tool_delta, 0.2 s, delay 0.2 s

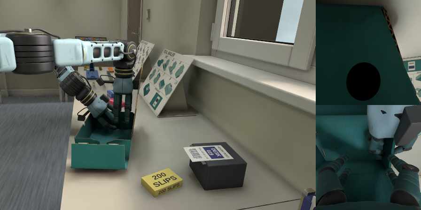R -106 306 817, 0 100 2, -4 -2 100, 87, tips 19 -53 131, 19 50 132, -19 52 131, -19 -53 131. L -132 370 871, 69 70 16, -12 -10 99, 6, tips 19 13 131, 19 -9 126, -19 -8 130, -19 14 131. Base. Camera 397, 2 31 95, 100 -6 0

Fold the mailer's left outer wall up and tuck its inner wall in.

R500499505500500500502t500500500i500502500r500500500 L502500503500500500503t500497499i500494503m501505498r500496499 B500500500
